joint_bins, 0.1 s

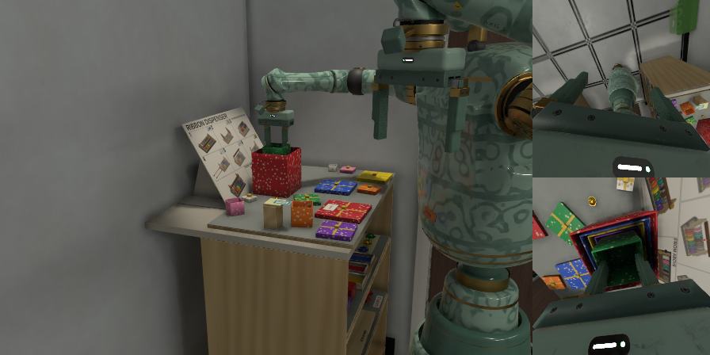R joints 92 78 -83 90 125 -111 -9, 454 -508 168, 1 -1 -100, 84 -54 1, 48. L joints 143 72 -104 110 -126 146 -168, 379 379 368, 1 0 -100, 50 -86 0, 110. Torso joints 316. Base. Camera 664 1003 502, -11 -95 -28, -99 12 -3

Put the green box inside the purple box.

121 127 127 127 122 138 123 119 128 128 128 128 128 128 128 255 128 128 128 128
